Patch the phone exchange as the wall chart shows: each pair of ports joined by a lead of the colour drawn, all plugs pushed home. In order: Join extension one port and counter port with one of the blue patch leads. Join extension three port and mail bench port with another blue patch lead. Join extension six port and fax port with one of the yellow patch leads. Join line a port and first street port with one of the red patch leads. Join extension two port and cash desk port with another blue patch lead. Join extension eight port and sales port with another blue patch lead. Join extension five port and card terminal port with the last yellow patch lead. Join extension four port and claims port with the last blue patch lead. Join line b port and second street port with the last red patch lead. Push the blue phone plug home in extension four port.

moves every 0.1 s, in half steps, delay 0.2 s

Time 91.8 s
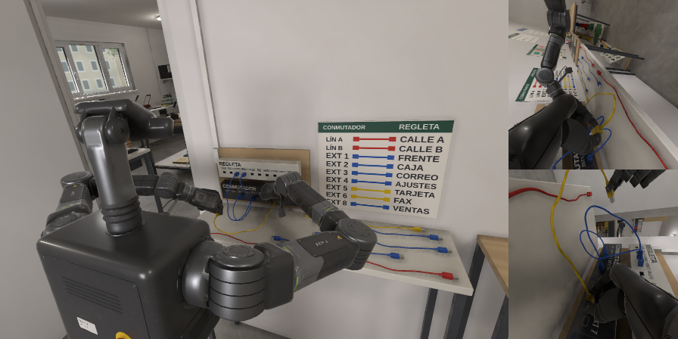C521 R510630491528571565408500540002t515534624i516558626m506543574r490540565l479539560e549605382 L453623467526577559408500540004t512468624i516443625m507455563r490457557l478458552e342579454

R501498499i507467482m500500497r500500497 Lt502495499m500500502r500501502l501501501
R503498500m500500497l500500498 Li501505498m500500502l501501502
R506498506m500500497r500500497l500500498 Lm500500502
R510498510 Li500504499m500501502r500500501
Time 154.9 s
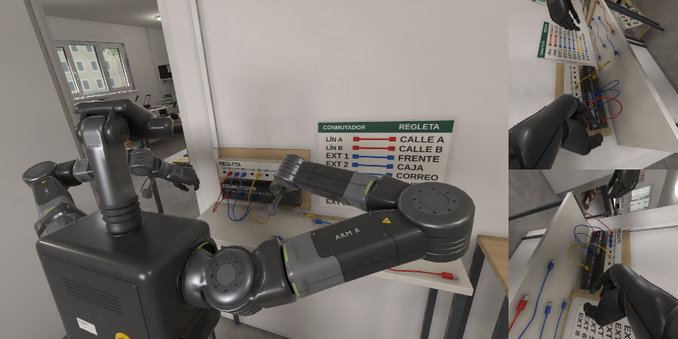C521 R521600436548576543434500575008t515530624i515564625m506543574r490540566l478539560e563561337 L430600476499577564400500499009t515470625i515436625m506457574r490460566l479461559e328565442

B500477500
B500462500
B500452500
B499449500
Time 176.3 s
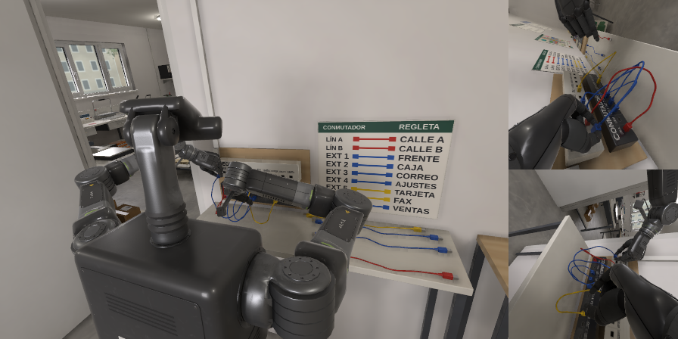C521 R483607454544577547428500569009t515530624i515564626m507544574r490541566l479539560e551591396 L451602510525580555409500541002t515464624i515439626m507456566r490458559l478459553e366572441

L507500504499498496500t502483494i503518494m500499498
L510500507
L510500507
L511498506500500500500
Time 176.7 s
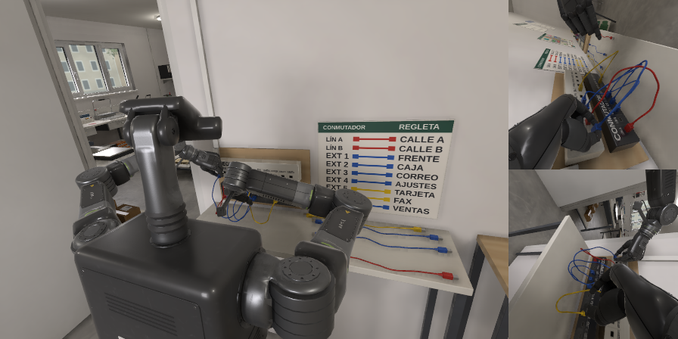C521 R483607454545576547428500569009t515530624i515564626m507544574r490541566l479539560e551591396 L452602511526580554408502540001t515463624i516439626m507455564r490457557l478458552e366573442

L510498504
L506498506501502499500
L503494506504506499500
L503492509506508497500t502479492i502521492r500500499
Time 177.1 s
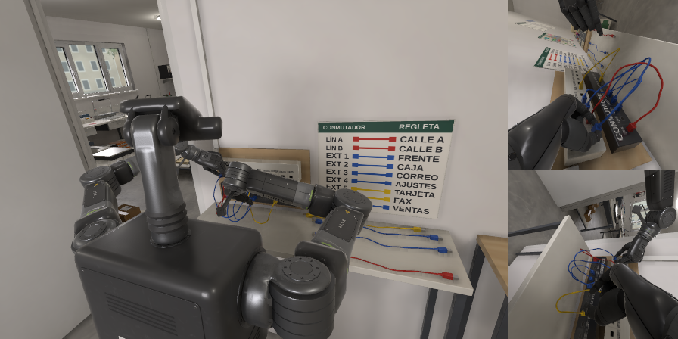C521 R483607454545577547428500569009t515530624i515564626m507544574r490541566l479539560e551591396 L454603513526580554408503540001t515463624i517440626m507455563r490457557l478458551e369573443

L503492509506508497500t503476490i503524490
L503494509506506497500t503473488i505527488
Lt503470486i506530485
L500496503t503467484i506533483m500500499
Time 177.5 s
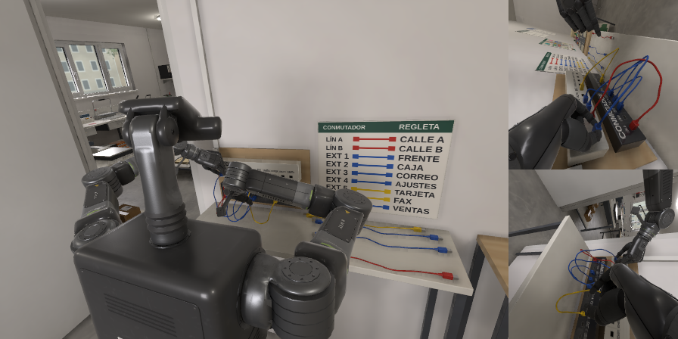C521 R483607454545576547428500569009t515530624i515564626m507544574r490541566l479539560e551591396 L454602514530578555411503545001t516463624i516440626m507455563r490457556l478458551e370574444

Lt503466483i507534482
hold
hold
L501496504504498499500
L503498506509498497500
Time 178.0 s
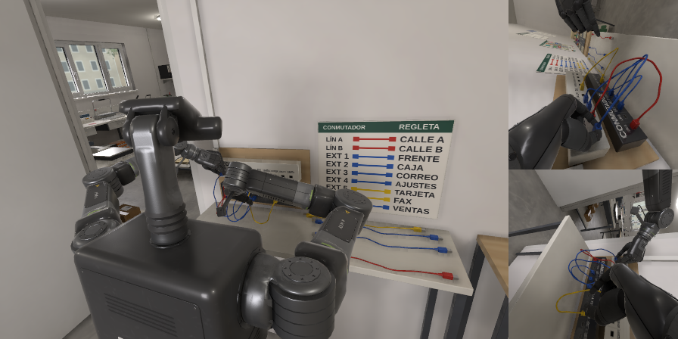C521 R483607454545576547428500569009t515530624i515564626m507544574r490541566l479539560e551591396 L454602515531577555411503546000t516463624i516440626m507455562r490457556l478458551e370574444

L504498510511500495500
L505498514513500493500
L508498520
L508500520506498497500
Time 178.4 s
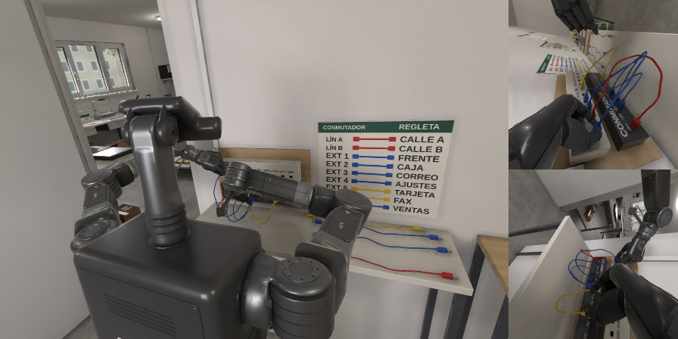C521 R482607454545576547428500569009t515530624i515564626m507544574r490541566l479539560e551591396 L454602515533574559411503546000t517463624i516440626m507455562r490457556l478458551e369575443

hold
L505500514504498499500
hold
hold
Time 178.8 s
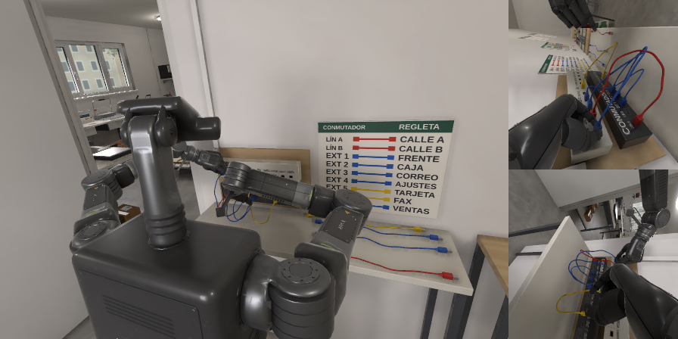C521 R482607453545576547428500569009t515530624i515564626m507544574r490541566l479539560e551591396 L455601516534572561411503546000t518462624i516440626m507455562r490457556l478458551e369576444

L503500509t500483493i503519493
L501500501t499500500i500501500
L500498497t500501500i500499500e490492493
L499498490t500501500i499499500
Lt500501500i499499500
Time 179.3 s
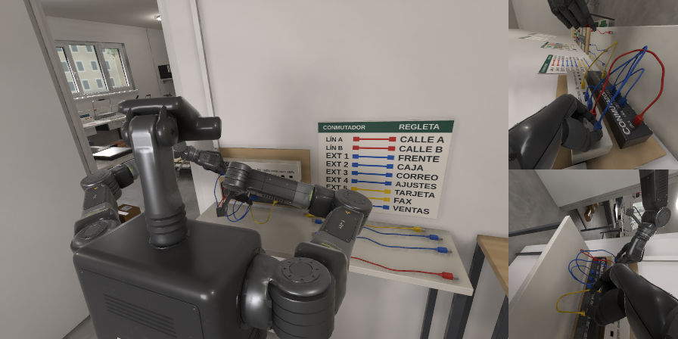C521 R483607454545576547428500569009t515530624i515564626m507544574r490541566l479539560e551591396 L455601516534571562411503546002t518464624i516439626m507455562r490457556l478458551e369576443

Lt500502499i500498499
Lt499505500i500497499m500501504r500500503l501502502
Lt498505500i500498499r500501504l501502503
Li499500500m500501508r500502507l501502506
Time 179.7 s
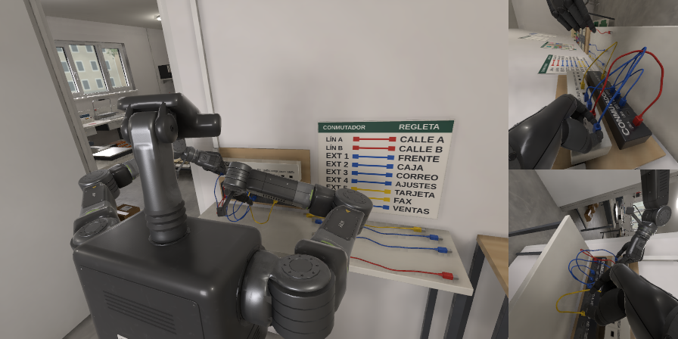C521 R483607454545577546428500569009t515530624i515564626m507544574r490541566l479539560e552590395 L455602516534571562411503546005t518466624i516437626m507455562r490457556l478458551e367575442

Lt498501500m499500505
Lm499500504r500500503l500500502
L500494494m500500502r500500502l500500502
L499490493m500500502r500500502
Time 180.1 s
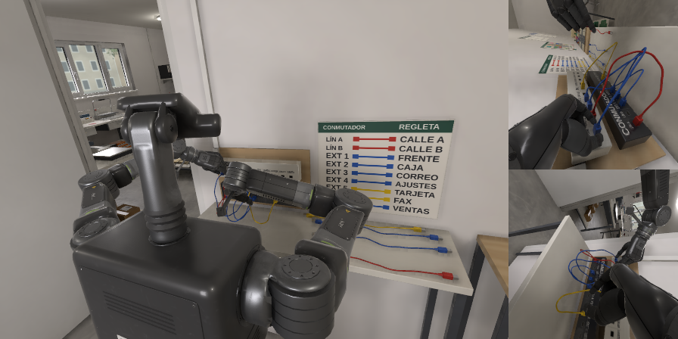C521 R483607454544577547428500569009t515530624i515564626m507544574r490541566l479539560e551590395 L455602516534571562411503546009t516470624i515435626m506456570r490459563l479461557e367575442

L496482487m500500502
L492474480m500500502r500500502l501500502
L481464466m500500502r500501501
R502498496 L470458451m500500502
